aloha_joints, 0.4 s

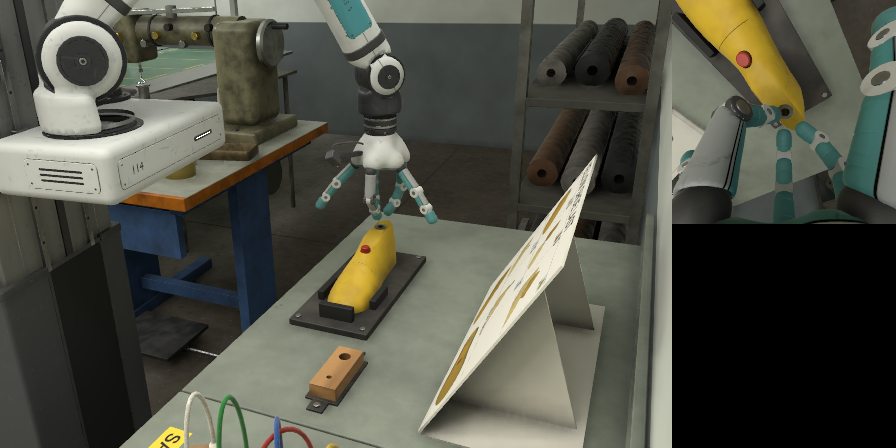R joints -41 36 114 0 29 -44, 422 311 124, 0 0 -100, 10 100 0, 20, tips 0 -19 145, 108 -35 133, 15 15 145, -8 11 147, -109 -35 133. Torso joints 779. Camera 729 -790 568, -31 87 -38, 94 33 -4
[-0.707, 0.627, 1.994, 0.005, 0.515, -0.769, 0.13, 0.000, -0.019, 0.145, 0.108, -0.035, 0.133, 0.015, 0.015, 0.145, -0.008, 0.011, 0.147, -0.109, -0.035, 0.133, 0.779]

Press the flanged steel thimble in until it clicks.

[-0.708, 0.471, 2.006, 0.003, 0.662, -0.766, 0.44, 0.000, -0.043, 0.147, 0.112, -0.037, 0.129, 0.025, 0.034, 0.146, -0.026, 0.035, 0.146, -0.113, -0.037, 0.130, 0.779]
